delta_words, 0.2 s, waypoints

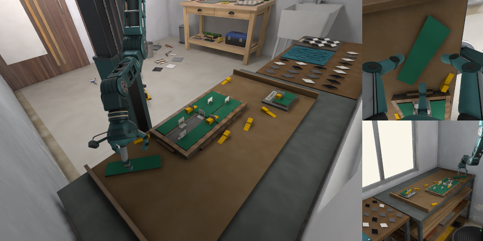R -214 503 426, 0 100 0, -14 0 99, 89, tips 0 -53 152, 46 27 152, -46 26 152. Base. Camera 563, -4 64 77, 100 7 0

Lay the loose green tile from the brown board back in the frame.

R down 27 tipaway 0 open 1t500500500i500500500m500501500 B500500500
